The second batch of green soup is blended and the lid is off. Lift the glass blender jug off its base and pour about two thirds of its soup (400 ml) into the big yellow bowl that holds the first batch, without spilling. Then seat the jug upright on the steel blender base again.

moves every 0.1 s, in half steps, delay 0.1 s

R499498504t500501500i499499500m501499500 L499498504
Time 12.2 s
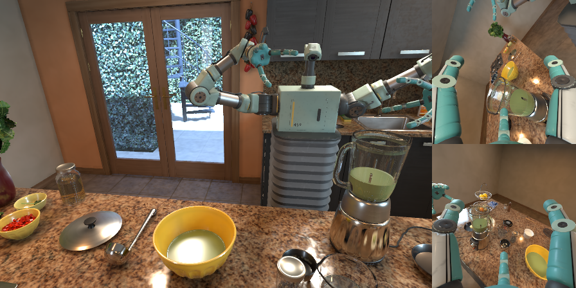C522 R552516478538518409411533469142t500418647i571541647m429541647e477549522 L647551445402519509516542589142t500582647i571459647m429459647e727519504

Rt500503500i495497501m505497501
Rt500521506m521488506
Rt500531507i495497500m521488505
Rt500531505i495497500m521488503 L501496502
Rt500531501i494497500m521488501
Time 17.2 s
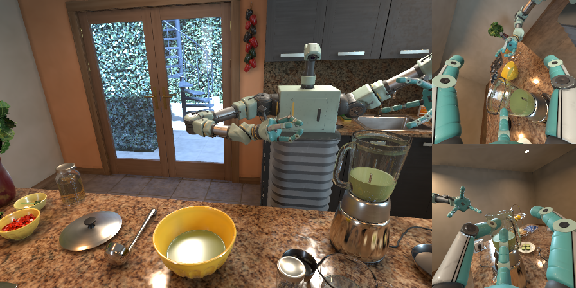C522 R571574446566466433464564432042t500486647i552530647m488507647e474590524 L647551445402519509516542589142t500582647i571459647m429459647e727519504

R584612446507536469500
R578604454512540469500
R568590463516538470500
R553570476515532475500
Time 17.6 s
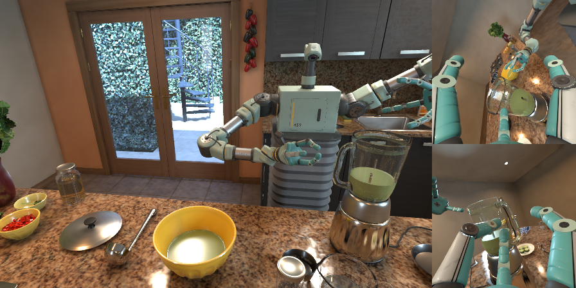C522 R584592436544461419463574444042t500486647i552530647m488507647e492613509 L647551445402519509516542589142t500582647i571459647m429459647e727519505

R537550485513526481500
R521530492
hold
hold
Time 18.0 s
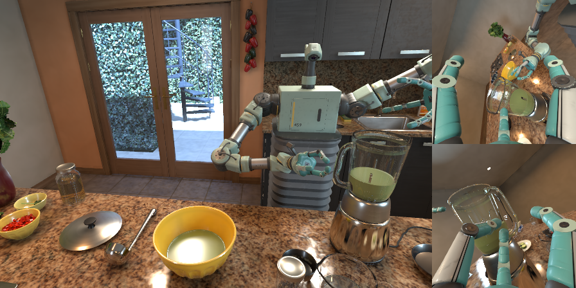C522 R589599434531463413463580453042t500486647i552530647m488507647e503624506 L648551445402519509516542589142t500582647i571459647m429459647e727519505

hold
hold
hold
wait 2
R497496503
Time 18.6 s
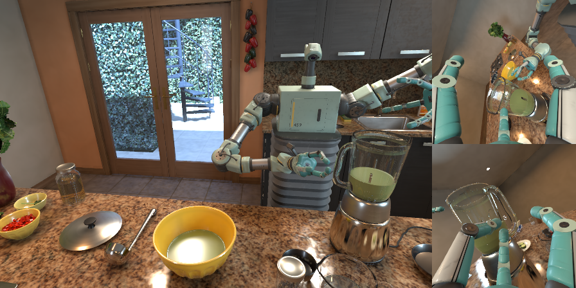C522 R589599434531463413463580453042t500486647i552530647m488507647e504624506 L647551445402519509516542589142t500582647i571459647m429459647e727519505

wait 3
R499496502
hold
hold
R508484485499512498500
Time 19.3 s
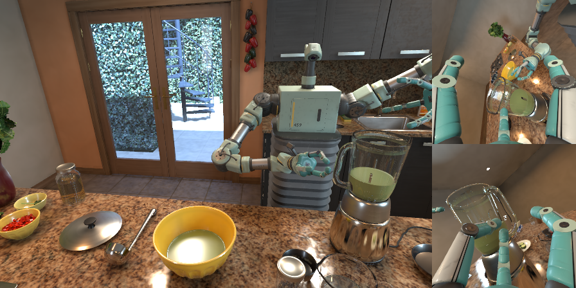C522 R589599433531463413463580453042t500486647i552530647m488507647e503624506 L647551445402519509516542589142t500582647i571459647m429459647e727519505

R519470465499522498500
R525462451500528500500
R524462449500530500500
R519470451500528500500e574502455
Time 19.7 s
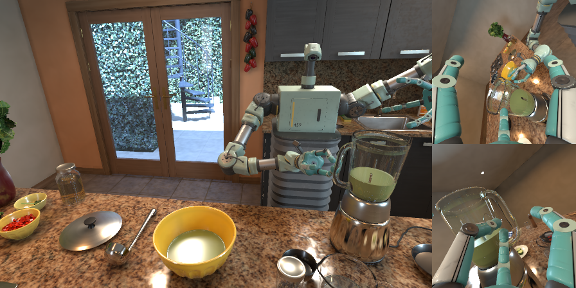C522 R592594426519462409458580458042t500486647i552530647m488507647e514626499 L647551445402519509516542589142t500582647i571459647m429459647e727519504

R514474454500526500500
R508478458500522500500
R503480462500520500500
R498482465500518500500
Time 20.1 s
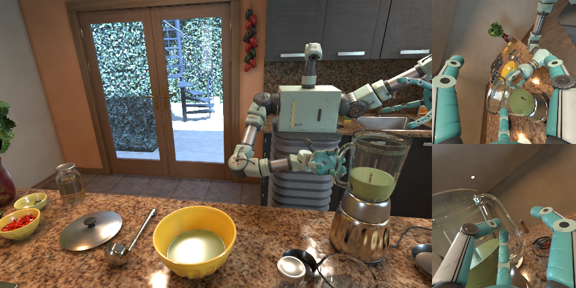C522 R594590418506462408452580464042t500486647i552530647m488507647e524626493 L647551445402519509516542589142t500582647i571459647m429459647e727519504

R495482470500516500500
R491484471500512500500
R490486474500510500500
R489486476
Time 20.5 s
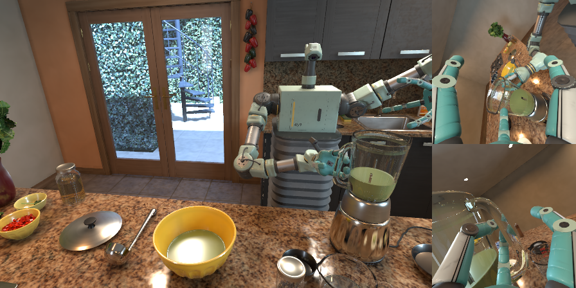C522 R593588412499462407449580468042t500486647i552530647m488507647e529625491 L647551445402519509516542589142t500582647i571459647m429459647e727519505

R487486479
R487486479499502498500t500501499
R487486479
R487490485499502498500
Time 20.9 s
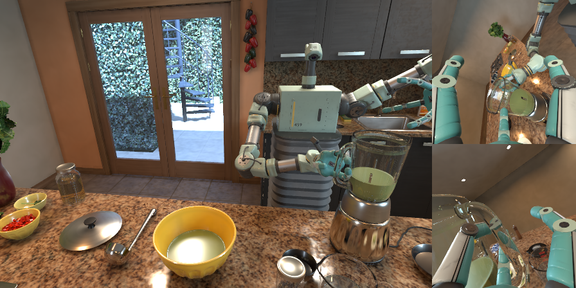C522 R592586408497462407449580469042t500486646i552530647m488507647e530624489 L648551445402519509516542589142t500582647i571459647m429459647e727519505

R489492493t500501500
hold
Rt500501501
R492496502500500500500
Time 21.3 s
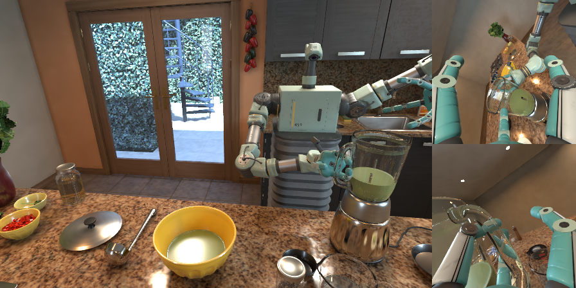C522 R591586407496462407449580469042t500486647i552530647m488507647e530623488 L647551445402519509516542589142t500582647i571459647m429459647e727519504

hold
Ri489493500
Rt500500499i483490501
Ri488493503
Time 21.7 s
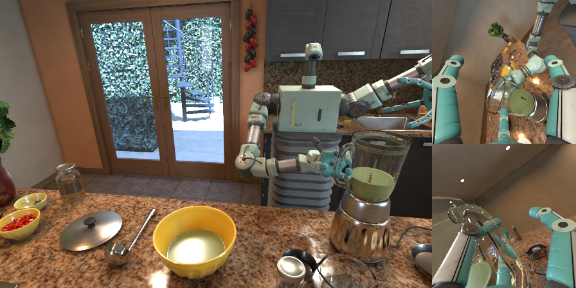C522 R591586407496462407448580469035t500486647i543525647m488507647e530623488 L647551445402519509516542589142t500582647i571459647m429459647e727519504

Rt500501499i489494503
Rt500501499i488493501
Rt500502499i486492500
Ri485492498
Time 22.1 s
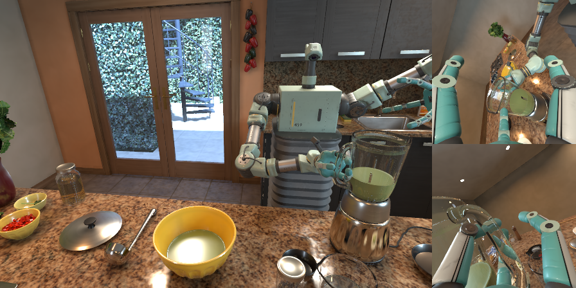C522 R591586407496462407448580469024t500486646i529517649m488507647e530623488 L647551445402519509516542589142t500582647i571459647m429459647e727519504

Rt500502500i486492498
Ri486492497
Ri486492496
Rt500501500i486492495
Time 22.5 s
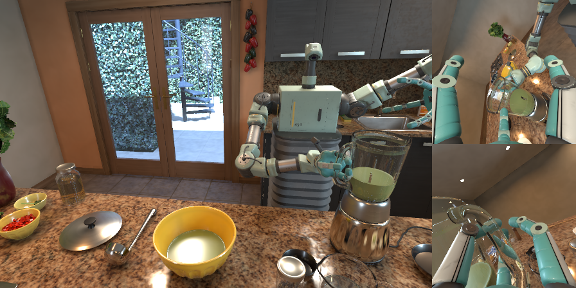C522 R591586407496462407448580469011t500487647i512507646m488507647e530623488 L647551445402519509516542589142t500582647i571459647m429459647e727519504

hold
hold
Rt500501500
hold
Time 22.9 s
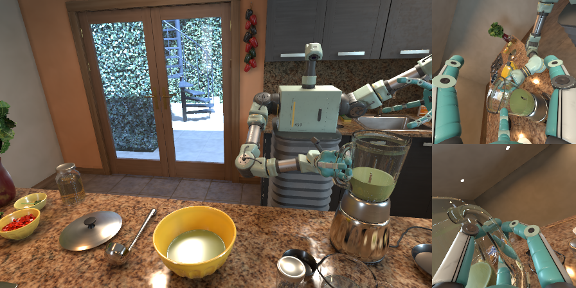C522 R591586407496462407448580469004t500486647i502502643m488507647e530623488 L647551445402519509516542589142t500582647i571459647m429459647e727519504

R495494504500500494500t500501499
R497492505500502485500
R500490506499502477500
R500486508500502471500t500500499
R500480508498502473500t500498500
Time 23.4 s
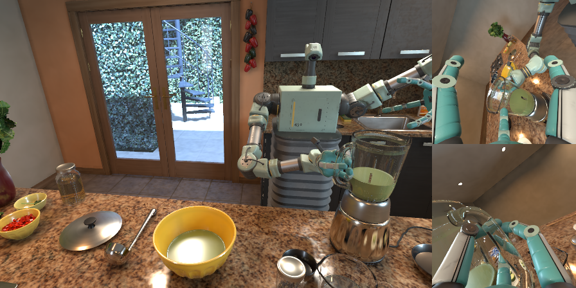C522 R592585407492463407456585470003t500488646i502502643m488507647e534626489 L647551445402519509516542589142t500582647i571459647m429459647e727519504

R498470509498502480500t500497501
R498460507t500496502
R498444507t500495503m498497500
R493430504t500493504m494494500
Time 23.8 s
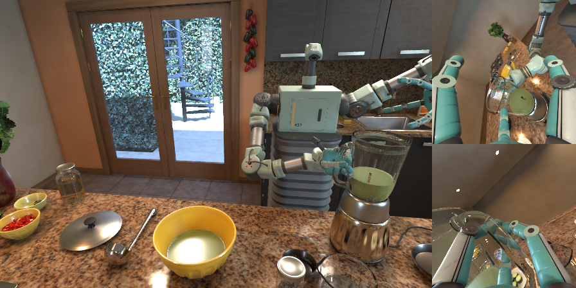C522 R592583407489463408460587470003t500488646i502502643m492511647e537626488 L647551445402519509516542589142t500582647i571459647m429459647e727519505

R484420503t500491504m491490499
R462416490502504491500t500490504m489488499
R432426476502506491500t500490503m488489500e475458480
R429444473503506489500t500490501m486490500e473468487
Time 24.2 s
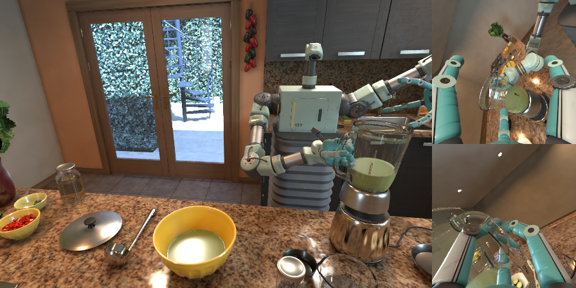C522 R588573406488462408458586470003t500485648i503501643m489505645e534620485 L648551445402519509516542589142t500582647i571459647m429459647e727519505

Re487482491
R480480496502502487500
hold
hold
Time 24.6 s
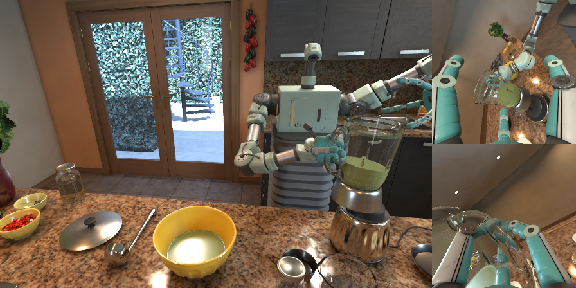C522 R581571403487462409456585471003t500485647i503501643m489502645e530618485 L647551444402519509516542589142t500582647i571459647m429459647e727519505

R502484506505500482500
R497486505506500477500
R494486502507500475500
hold
